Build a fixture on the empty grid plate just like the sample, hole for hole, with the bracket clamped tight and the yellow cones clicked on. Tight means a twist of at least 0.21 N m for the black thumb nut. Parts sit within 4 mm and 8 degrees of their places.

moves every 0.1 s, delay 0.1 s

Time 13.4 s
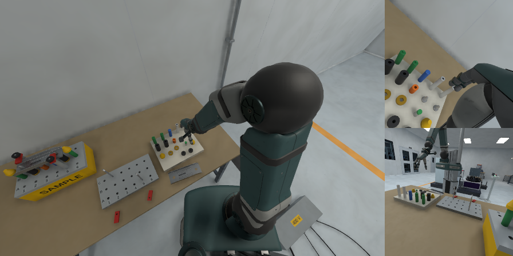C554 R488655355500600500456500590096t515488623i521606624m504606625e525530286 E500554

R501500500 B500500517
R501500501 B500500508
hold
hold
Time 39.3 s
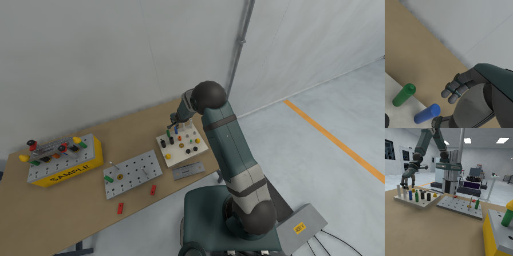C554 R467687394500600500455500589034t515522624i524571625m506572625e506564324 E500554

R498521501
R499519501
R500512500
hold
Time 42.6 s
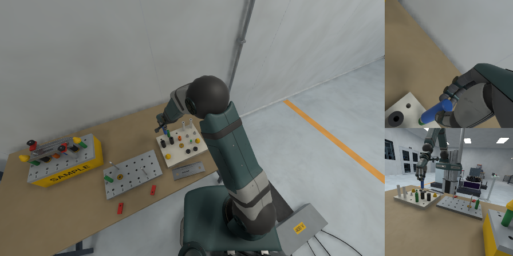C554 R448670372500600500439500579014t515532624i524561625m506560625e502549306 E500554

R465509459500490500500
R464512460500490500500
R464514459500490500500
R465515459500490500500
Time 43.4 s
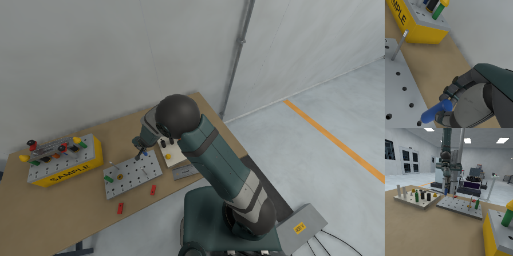C554 R419681339500600500418500557014t515532624i524561625m506560625e484556297 E500554

R471518464500492500500
R477517472500493500500
R485515482500496500500
R493511490t501514496i499491497
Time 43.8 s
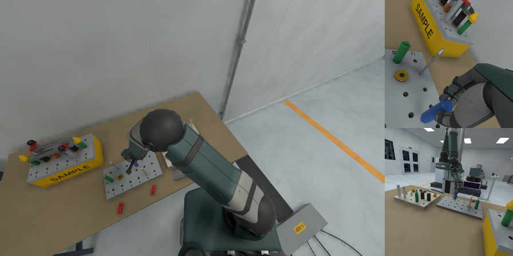C554 R408689327500600500412500547014t515532624i524561625m506560625e477562293 E500554

R497507495
R499503498500500501500
hold
hold
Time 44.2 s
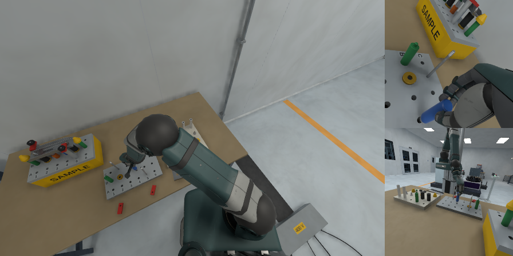C554 R407691325500600500412500547014t515532624i524561625m506560625e475564293 E500554

R500500500
hold
R501500500
R503501499500501502500
R503502499500502503500
R501503500
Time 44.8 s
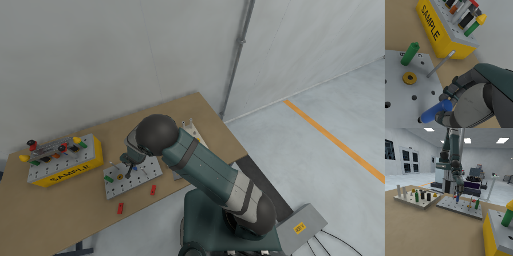C554 R407692325498600500412498548014t515532624i524561625m506560625e475564293 E500554

R500503500i498491497m500495498
R500503500
R501503500
R501504500
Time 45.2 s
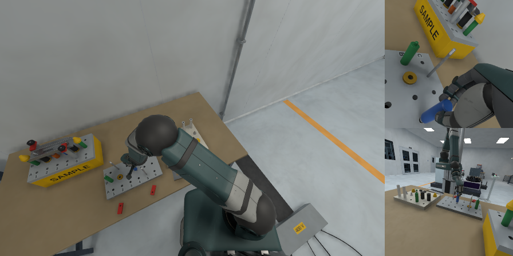C554 R407693325497600500413498548014t515532624i524561625m506560625e475565293 E500554

R500505500
R500505500
R500505500
R500506500
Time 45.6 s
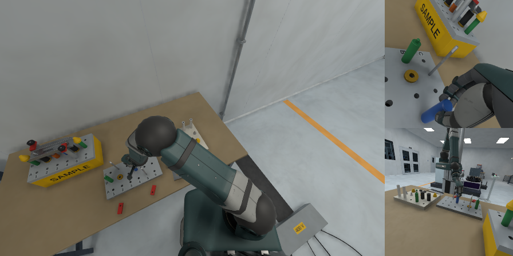C554 R407696325497600500413498549014t515532624i524561625m506560625e474567294 E500554

R500506500
R500504500
hold
hold
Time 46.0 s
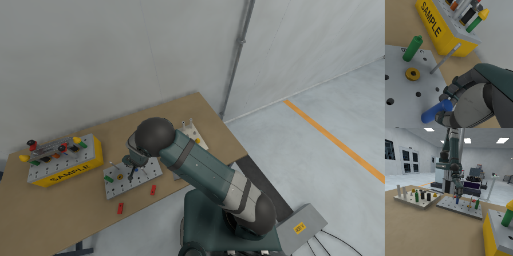C554 R407698325497600500413497548014t515532624i524561625m506560625e473568294 E500554

Rt500507498i499495498m500497499
Rt500499500i500499500m500499500
Rt500498500i500502500m500502500
Rt500496500i500504500m500505500
Rt500491500i500511500m500511500
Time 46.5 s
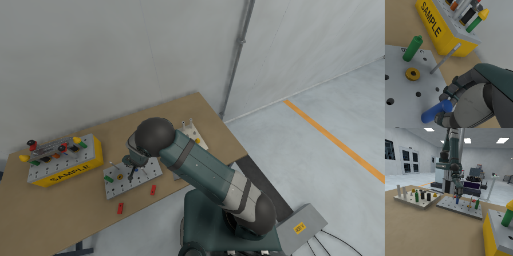C554 R407698325497600500413497548018t514529624i524562625m506562625e473568294 E500554

Ri500511500m500510500
Rt501495500i500506500
hold
hold
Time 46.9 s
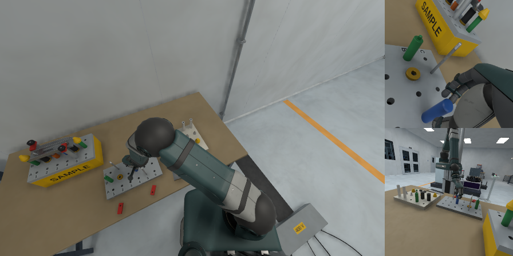C554 R407698325497600500413497548036t515521624i524572625m506573625e473568294 E500554

hold
R501494500
R501484501
R506479505500501500500
R513480511500503500500
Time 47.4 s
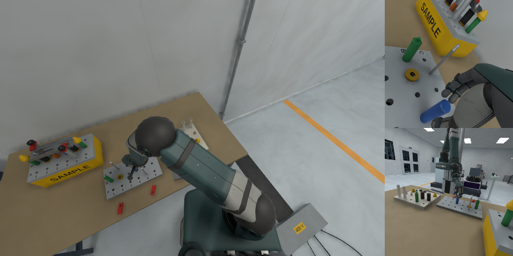C554 R408694325497600500413497549036t515521624i524572625m506573625e475564294 E500554

R523486519500506500500
R532491527500508500500
R539496532500509499500
R542498535500510499500
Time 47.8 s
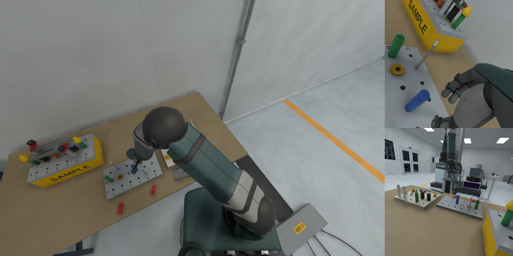C554 R419688334497600500418497557036t515521624i524572625m506573625e482559298 E500554

R542499536500511499500
R542499536500511499500
R543500536500511499500
R543501536500511499500
